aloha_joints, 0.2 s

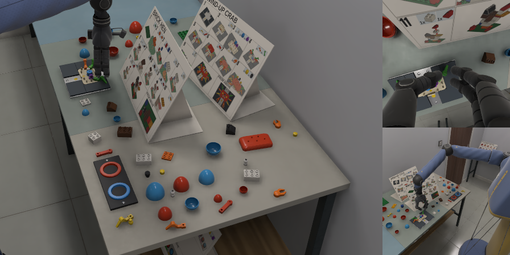R joints 91 6 -118 78 -68 13 -64, 781 54 870, -13 -5 -99, -68 -72 13, 17, tips 0 -20 177, 15 19 178, -15 19 178. Torso joints 818. Base. Camera -178 -1279 1999, 55 51 -66, 69 -73 1
[1.594, 0.107, -2.065, 1.357, -1.186, 0.227, -1.123, 0.11, 0.000, -0.020, 0.177, 0.015, 0.019, 0.178, -0.015, 0.019, 0.178, 0.818, 0.000, 0.000, 0.000]

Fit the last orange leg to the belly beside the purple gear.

[1.610, 0.129, -2.056, 1.392, -1.195, 0.226, -1.114, 0.12, 0.000, -0.021, 0.177, 0.015, 0.020, 0.178, -0.015, 0.020, 0.178, 0.818, 0.000, 0.000, 0.000]
